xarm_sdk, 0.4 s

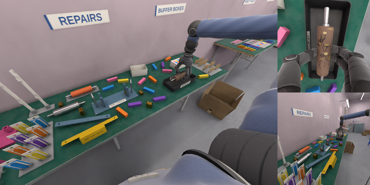R 684 -643 837, 0 -1 -100, -98 -19 0, 37, tips 0 -30 176, 15 30 178, -15 30 178. Base. Camera 131 -38 1370, 66 -25 -71, -36 -93 0
arm.set_servo_cartesian([684.4, -642.5, 836.8, 180.0, -0.3, -79.0])
arm.set_gripper_position(207)
arm.move_thumb(0.0, -29.7, 175.9)
arm.move_index(15.2, 29.8, 177.6)
arm.move_middle(-15.2, 29.8, 177.8)
base.move(0.0, 0.0, 0.0)

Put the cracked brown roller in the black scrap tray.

arm.set_servo_cartesian([684.2, -641.2, 801.3, 180.2, -0.3, -79.0])
arm.set_gripper_position(123)
arm.move_thumb(0.0, -2.1, 165.1)
arm.move_index(15.2, 8.0, 170.7)
arm.move_middle(-15.2, 6.0, 169.9)
